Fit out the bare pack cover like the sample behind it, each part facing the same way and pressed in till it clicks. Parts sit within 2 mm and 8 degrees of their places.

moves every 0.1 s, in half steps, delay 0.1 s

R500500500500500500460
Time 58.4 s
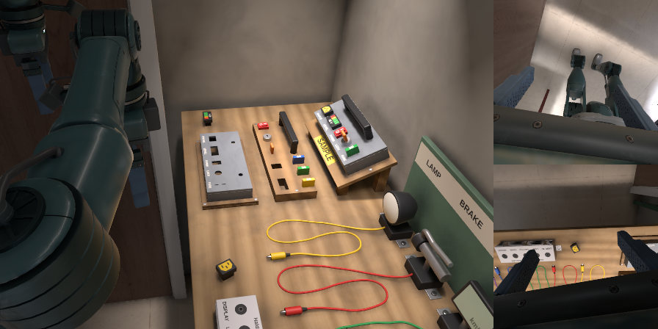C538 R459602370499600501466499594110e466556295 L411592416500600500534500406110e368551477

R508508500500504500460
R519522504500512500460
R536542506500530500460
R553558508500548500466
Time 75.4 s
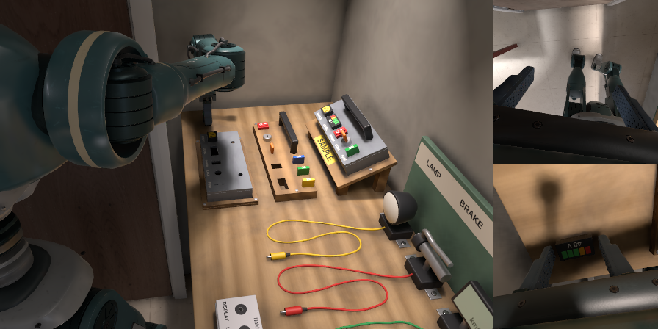C538 R472661511500600500516500401053e489587440 L361592448500600500599500486110e287552438

R500500500500500500460
R500500500500500500490
R500500500500500500490
R500496500500500500490
R500486500
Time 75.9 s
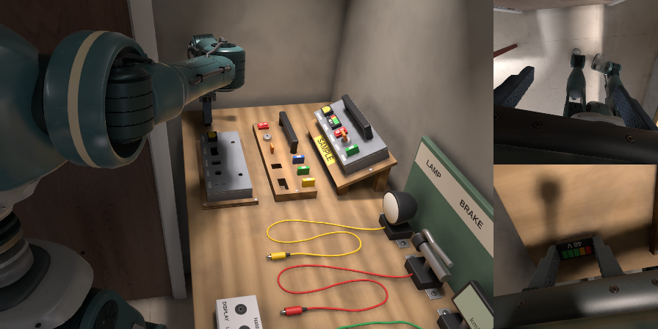C538 R472661511500600500516500401047e489587440 L361592448500600500599500486110e287552438

R501468496500484500500
R501448487500454500500
R503442477500428500500e543462482
R506452464500418500500
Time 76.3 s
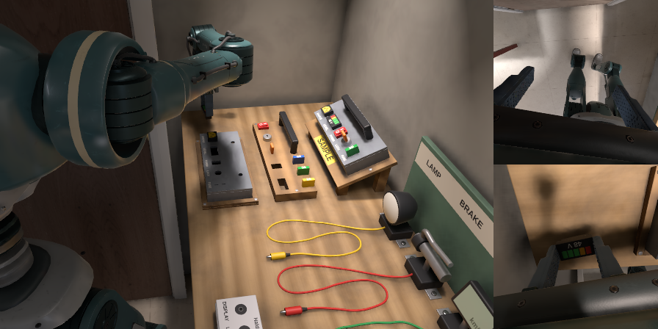C538 R473651508500600500546500411047e496582438 L361591448500600500599500486110e287552438

R508466455498414500500
R507478451498414500500
R508484453498414500500
R508490453498412500500
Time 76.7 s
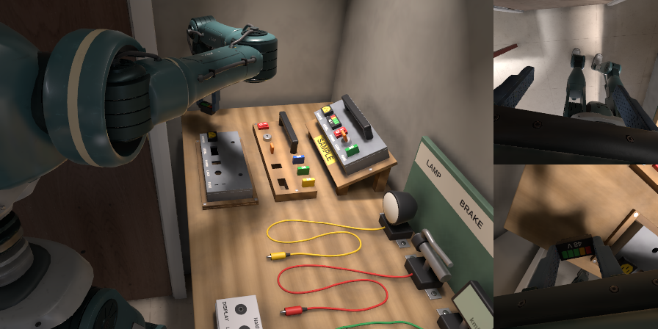C538 R474645498500600500590500457047e507578431 L361592448500600500599500486110e287552438

R508494453498412500500
R508498455500414500500
R506500456500414500500
R506500456498414500500
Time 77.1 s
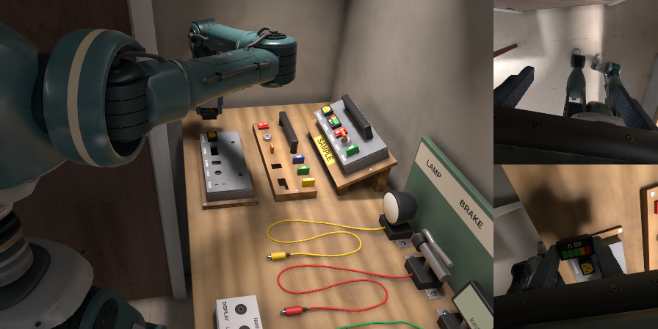C538 R476644488500600501597500523047e514577424 L361592448500600500599500486110e287552438

R508500455498414500500
R508500453500412500500e526488470
R507500451500412500500
R507500451500414500500
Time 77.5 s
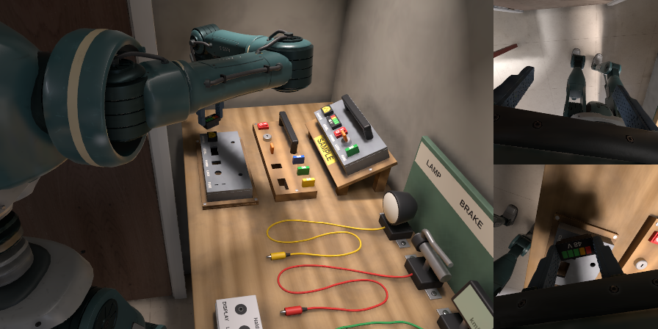C538 R478644478500600501563499578047e520575417 L361591448500600500599500486110e287551438

R508502447498414500500
R510504442498412498500
R510508442500420498500
R508514447500434500500
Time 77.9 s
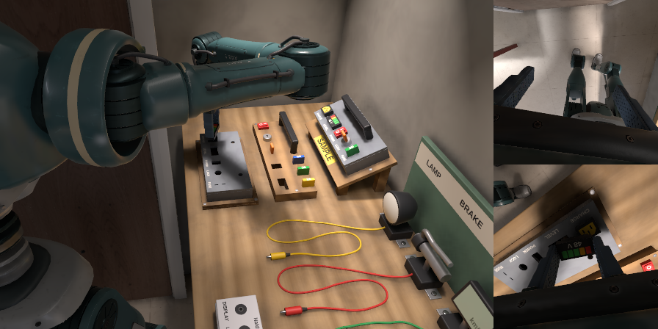C538 R480645466501600501504499600047e526575408 L361592448500600500599500486110e287551438

R508518461498454500500
R504520483498480500500
R499516496
R500508502
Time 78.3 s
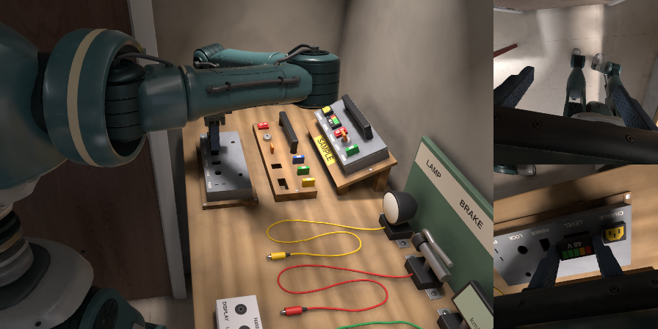C538 R481649460500600500483500599047e528576404 L361592448500600500599500486110e287551438

R500502502
hold
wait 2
R498502500
R498504500
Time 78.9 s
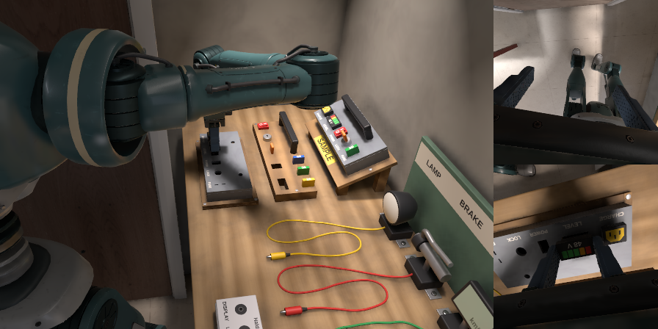C538 R481649461500600500484500599047e527576404 L361592448500600500599500486110e287551438

R500506500
R502510500
R500512500
R500508500
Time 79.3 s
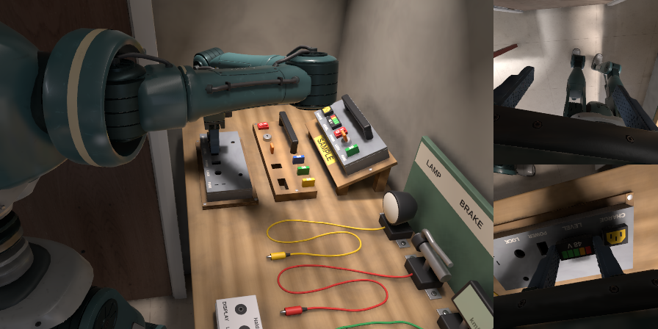C538 R481651461500600500484500599047e527577404 L361592448500600500599500486110e287551438

hold
hold
R500508500
R500516500
R500520500
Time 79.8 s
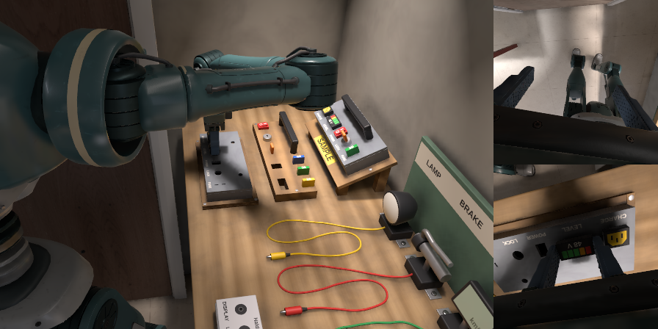C538 R481653461500600500484500599047e527577405 L361592448500600500599500486110e287551438

R500520500
R500528500
R500534500
R500534500
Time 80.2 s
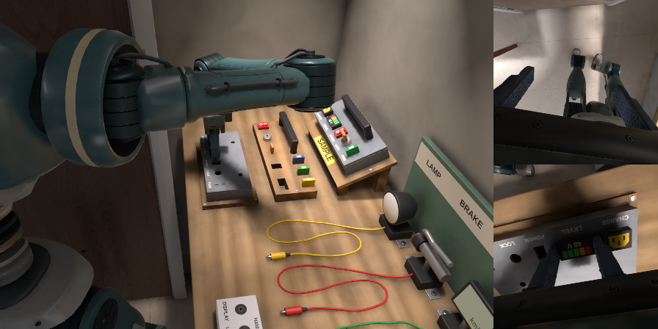C538 R481653461500600501484499599047e527578405 L361591447500600500599500486110e287551438

R500532500500498500500
R500522500e498502502
R500510500e500492502
R500500500e500496500
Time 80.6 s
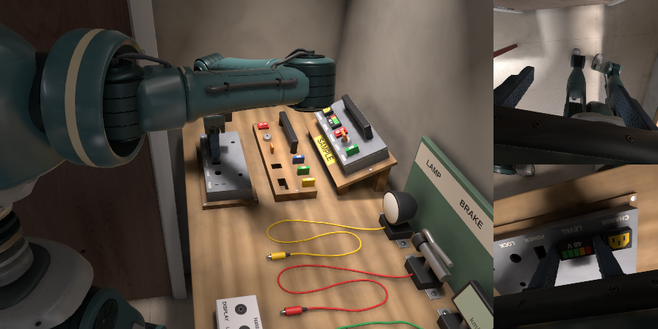C538 R481653461500600501484499599047e527577405 L361592447500600500599500486110e287552438

R500494500
R500492500
hold
hold
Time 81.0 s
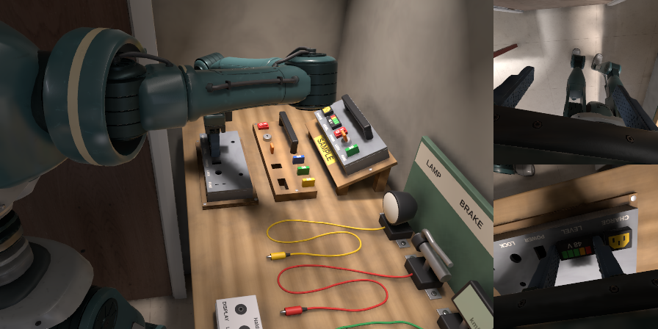C538 R481653461500600501483499599047e527577405 L361591448500600500599500486110e287551438

hold
R498502500
R498506500
hold
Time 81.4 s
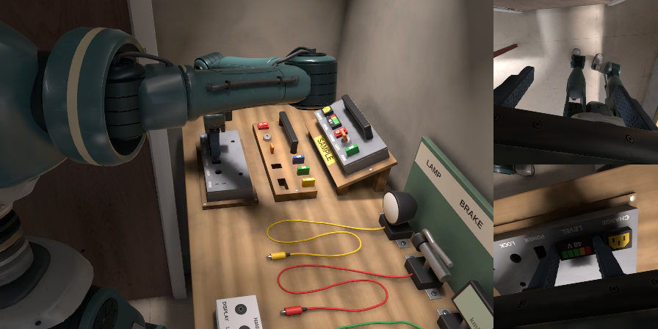C538 R481653461500600501483499599047e527577405 L361591448500600500599500486110e287551438

hold
hold
R500500500500500500510
R500500500500500500506
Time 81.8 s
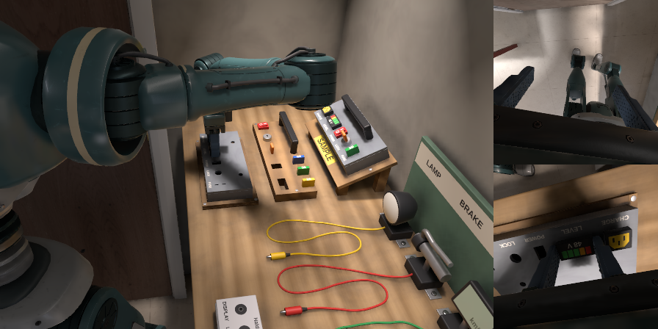C538 R481653461500600500483500599051e527577405 L361592448500600500599500486110e287551438

hold
hold
R500492500
R500476500
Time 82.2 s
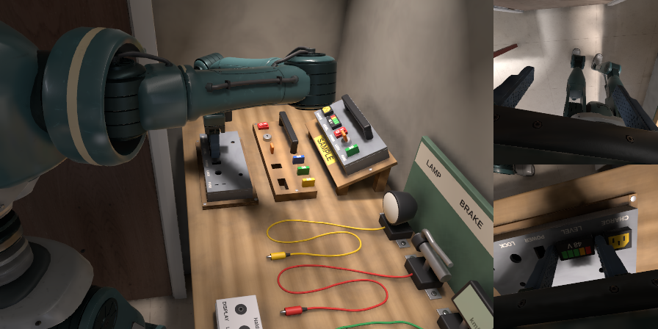C538 R481653461500600501483499599053e527577405 L361592448500600500599500486110e287551438

R508468508500508500500
R521472522500522500500
R537482539500544500500
R551488554500566500500
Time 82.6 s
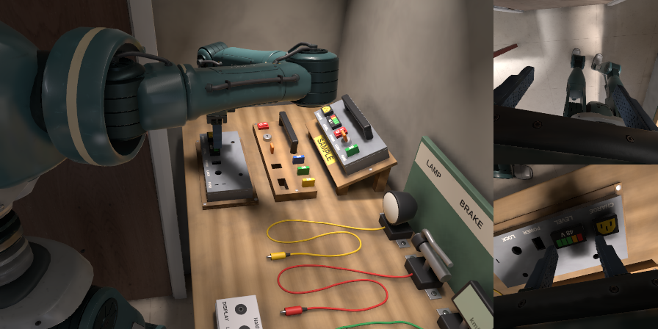C538 R485647466500600501501499600053e527575405 L361592448500600500599500486110e287551438

R559492561500580500500
R557496561500586500500
R554500558500588500500e484498530
R552500556500586500500
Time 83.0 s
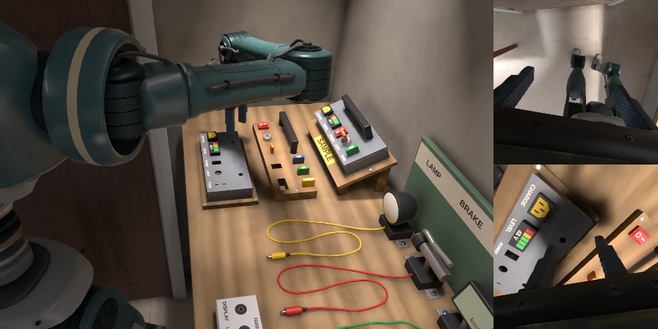C538 R497646479500600500560500580053e524575410 L361592448500600500599500486110e287551438

R554498559502586500500
R559502561502584500500
R556508557500572500500
R544516548500552500500
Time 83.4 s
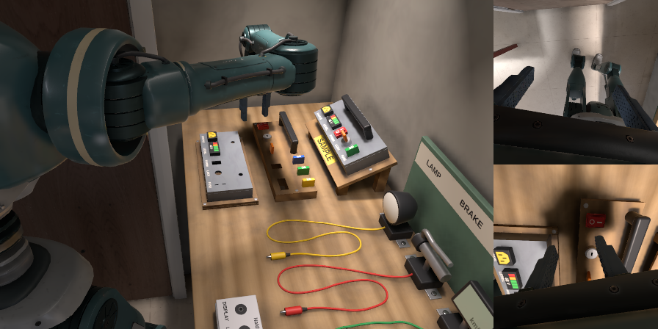C538 R510647492499600500595501530053e519577419 L361591448500600500599500486110e287551438

R527518531502532498500
R513516513
R503510503
R500506500
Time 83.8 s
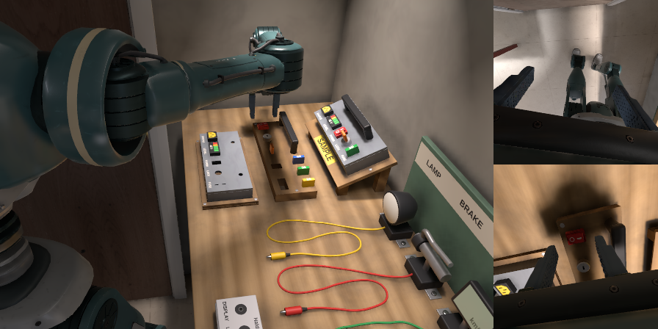C538 R513650496500600500599500516053e515579422 L361592448500600500599500486110e287551438

hold
R500500500500500500500
hold
R500506500
R502518500
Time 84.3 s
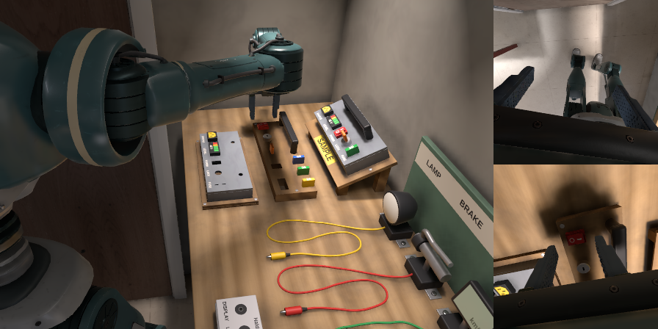C538 R513651496500600500599500516053e515579422 L361592448500600500599500486110e287551438

R502528500
R500530500
R500528500500498500500
R500520500
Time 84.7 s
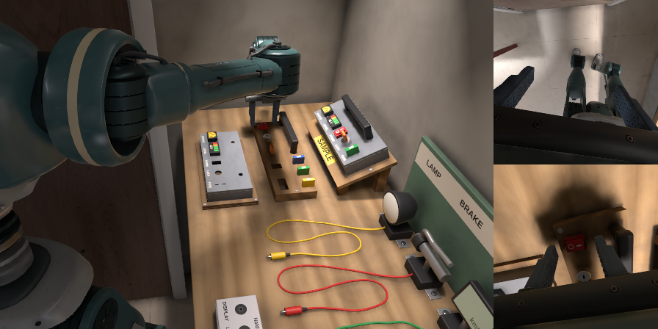C538 R513657496500600500599500517053e514582423 L361592448500600500599500486110e287551438

R500512500
R500504500
hold
hold
hold
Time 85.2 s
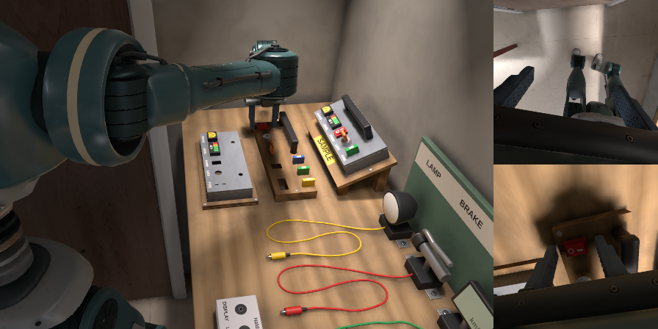C538 R513658496500600500599500517053e513583423 L361592448500600500599500486110e287551438

R500500500500500500460
R500500500500500500460
R500500500500500500460
R500500500500500500460
R500500500500500500467
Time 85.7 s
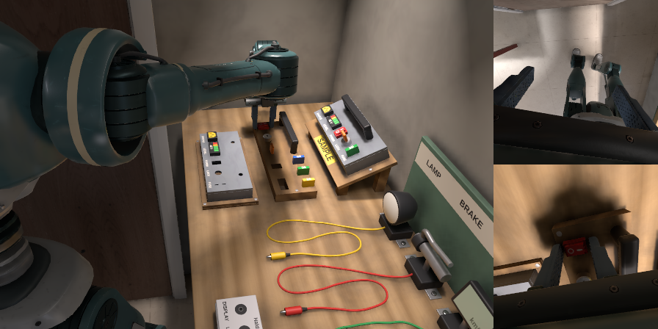C538 R513658496500600500599500517030e513582423 L361592448500600500599500486110e287551438

hold
R500486500
R500462500
R493452489
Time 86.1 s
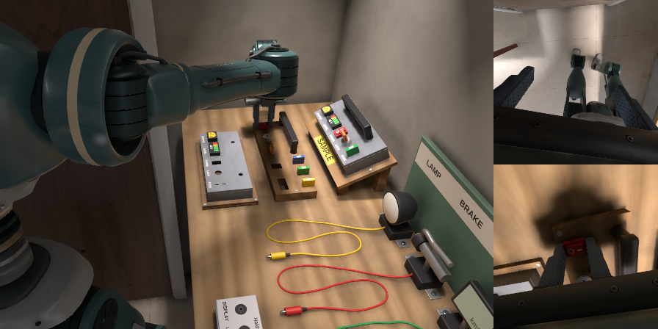C538 R513656496500600500599500517029e514581423 L361592448500600500599500486110e287551438

R482462473
R468476450
R455482430
R446484416
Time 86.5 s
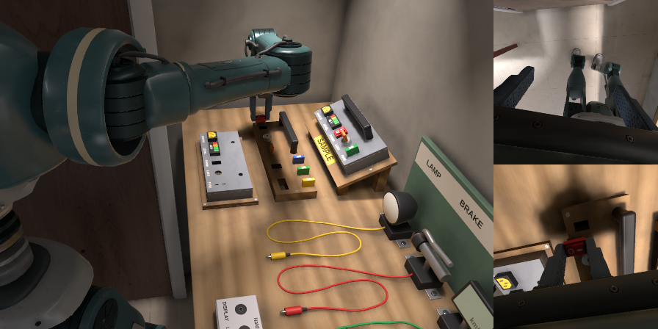C538 R508648488500600500599500517029e522577413 L361592448500600500599500486110e287551438

R443488412e534482443
R443492412
R443492412
R443492412498502500500
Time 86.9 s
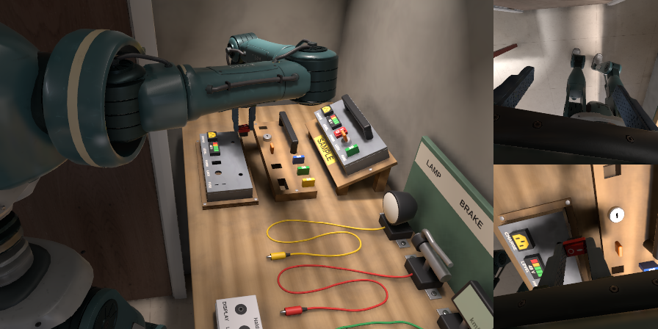C538 R496645469500600501599499517029e529574401 L361592448500600500599500486110e287552438

R444494414
R450502423
R460510439
R475516461
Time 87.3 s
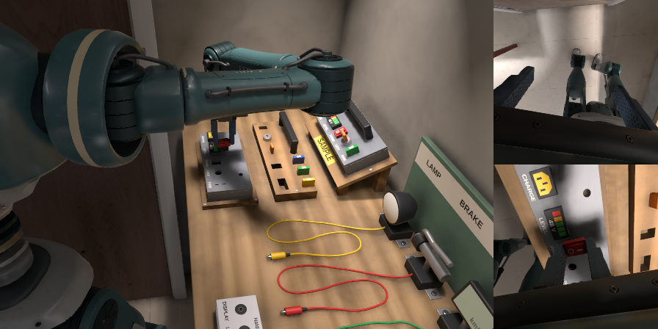C538 R485645451500600500599499516029e532574394 L361592448500600500599500486110e287552438

R490520484
R497516497
R500508502
hold
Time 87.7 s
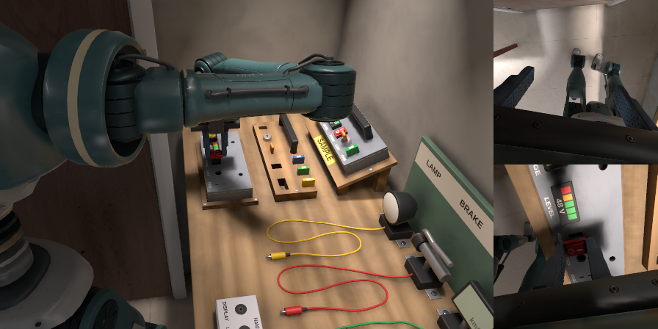C538 R483648448500600500599500516029e532575393 L361592448500600500599500486110e287552438

hold
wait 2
R500502502
R500504502
R500506500
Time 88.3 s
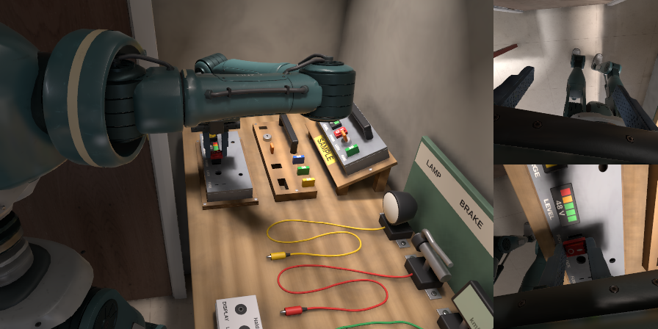C538 R483649448500600500599500516029e531575394 L361592448500600500599500486110e287552438

R500510500
R500514500
hold
hold
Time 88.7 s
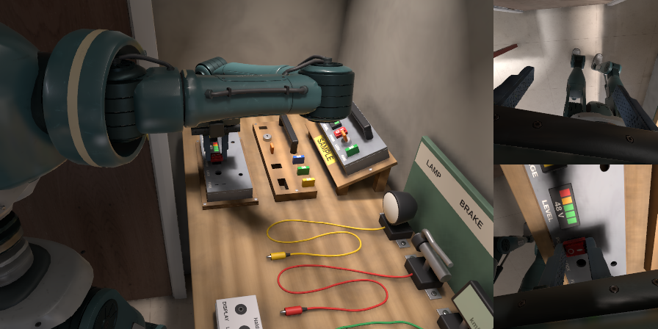C538 R483651448500600500599500516029e531576394 L361592448500600500599500486110e287552438

hold
R500508500
R500518500
R500522500
R500520500
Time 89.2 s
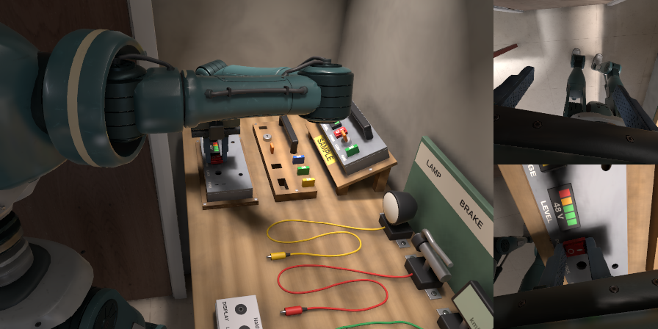C538 R483653448500600500599500516029e531577394 L361592448500600500599500486110e287551438

R500528500
R500534500
R500534500
hold
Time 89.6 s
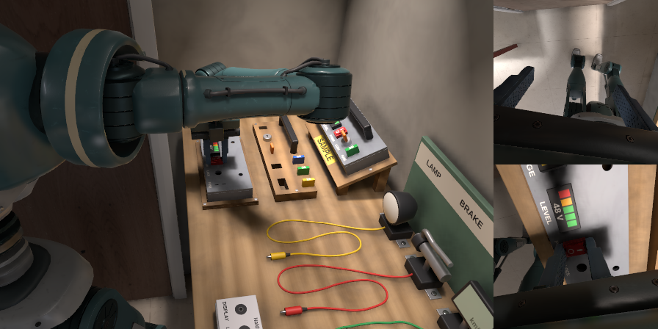C538 R483653448501600501599499517029e531577395 L361591447500600500599500486110e287551438

R500522500
R500510498
R500500500
R500494500
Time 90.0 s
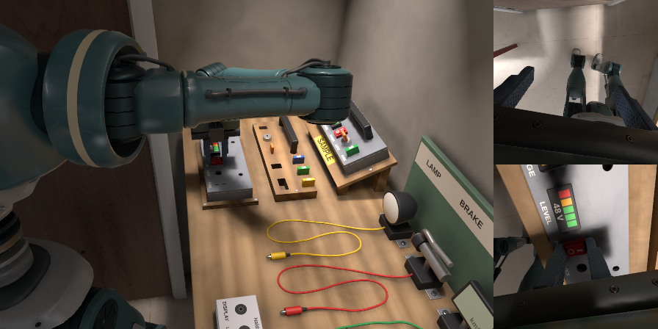C538 R483653448500600500599500517029e531577394 L361592448500600500599500486110e287552438

R500492498
hold
hold
hold
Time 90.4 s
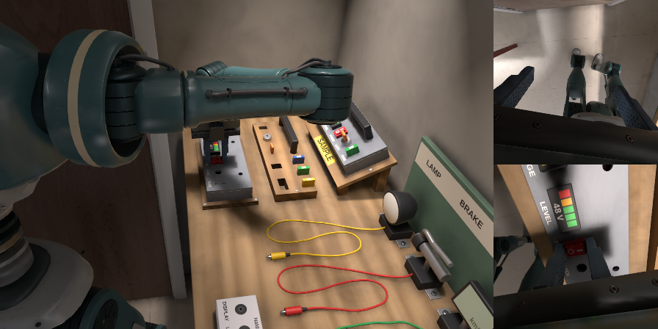C538 R483653448500600500599500516029e531577394 L361591448500600500599500486110e287552438

R500502502
R500506502
hold
R500502498
hold
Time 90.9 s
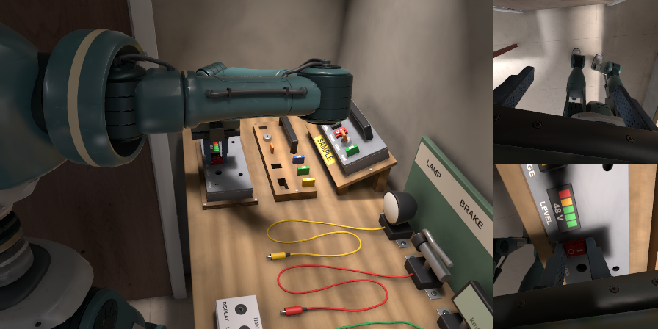C538 R483653448500600500599499516029e531577394 L361591448500600500599500486110e287551438

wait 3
R500502498
Re500492502
hold
R500502498
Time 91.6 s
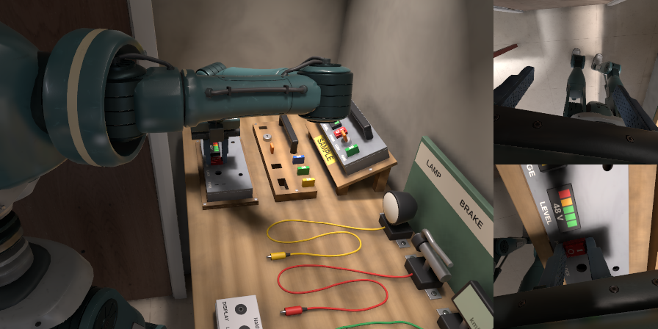C538 R483653448500600500599499516029e531576394 L361591448500600500599500486110e287551438

hold
R500502498498500500510
hold
hold
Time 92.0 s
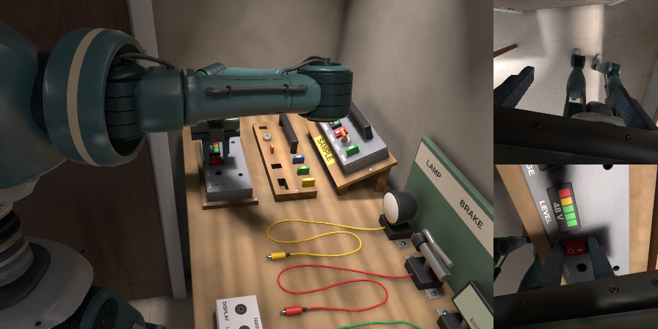C538 R483654448500600500599500516039e531576395 L361592448500600500599500486110e287551438

hold
R500496502
R500482500
R503468503
R516468517
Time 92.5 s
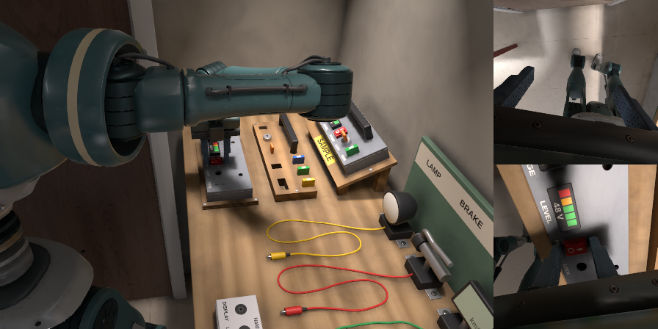C538 R483651448500600500599500516039e531575394 L361592448500600500599500486110e287551438

R534476533
R553486552
R566490567
R574494573
